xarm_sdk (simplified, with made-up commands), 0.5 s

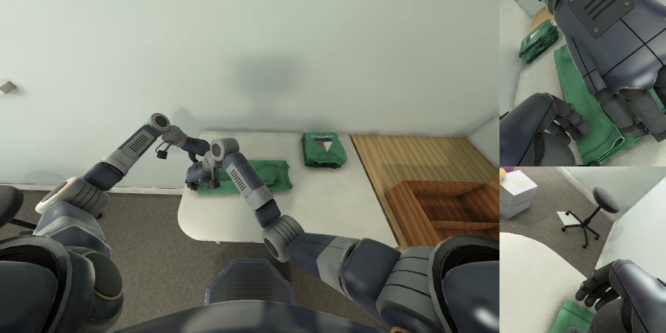R 428 191 835, 0 1 -100, -3 100 1, 34, tips 15 22 125, 21 71 125, 4 72 125, -13 72 122, -28 74 109. L 544 199 836, 0 -4 -100, -4 100 -4, 35, tips 15 -22 124, 21 -71 125, 4 -72 125, -12 -72 122, -28 -74 109. Base. Head 0 54. Camera 107 2 1420, 59 0 -81, 0 -100 0
right.set_servo_cartesian([428.0, 191.3, 835.2, 179.6, 0.0, -178.1])
right.set_gripper_position(304)
right.move_thumb(15.1, 22.0, 124.6)
right.move_index(21.2, 71.3, 125.4)
right.move_middle(3.9, 71.5, 125.2)
right.move_ring(-12.6, 72.0, 121.7)
right.move_little(-28.1, 74.0, 109.3)
left.set_servo_cartesian([544.3, 198.8, 835.7, -177.9, -0.1, -177.8])
left.set_gripper_position(307)
left.move_thumb(15.2, -21.8, 124.4)
left.move_index(20.8, -71.1, 125.3)
left.move_middle(4.1, -71.7, 125.0)
left.move_ring(-12.3, -72.0, 121.7)
left.move_little(-27.6, -74.3, 109.2)
base.move(0.0, 0.0, 0.0)
head.move(0.0, 54.0)

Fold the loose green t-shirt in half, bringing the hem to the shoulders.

right.set_servo_cartesian([428.0, 192.1, 815.8, 178.9, 0.0, -178.0])
right.set_gripper_position(302)
right.move_thumb(15.0, 22.2, 124.6)
right.move_index(21.2, 71.2, 125.4)
right.move_ring(-12.7, 72.0, 121.7)
right.move_little(-28.0, 73.8, 109.4)
left.set_servo_cartesian([544.2, 198.3, 816.3, -177.9, -0.1, -177.9])
left.set_gripper_position(306)
left.move_thumb(15.1, -22.0, 124.4)
left.move_index(20.9, -71.0, 125.3)
left.move_middle(4.1, -71.6, 125.0)
left.move_ring(-12.3, -71.9, 121.7)
left.move_little(-27.5, -74.2, 109.2)
head.move(-0.1, 54.0)
